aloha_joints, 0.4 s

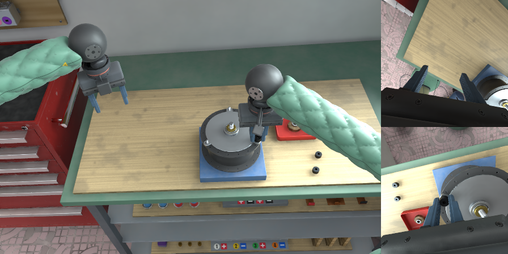R joints 102 70 -80 117 104 -107 -124, 627 -401 155, 0 0 -100, 10 99 0, 19. L joints 120 26 -97 94 -63 94 -99, 740 -4 249, 0 0 -100, 23 -97 0, 70. Torso joints 469. Camera 57 -214 930, 64 0 -77, -10 -99 -8
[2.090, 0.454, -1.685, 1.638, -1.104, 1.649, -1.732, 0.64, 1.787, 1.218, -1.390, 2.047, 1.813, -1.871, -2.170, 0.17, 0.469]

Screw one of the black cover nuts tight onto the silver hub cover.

[2.091, 0.454, -1.685, 1.638, -1.104, 1.649, -1.732, 0.64, 1.829, 1.220, -1.437, 2.046, 1.822, -1.858, -1.285, 0.00, 0.468]
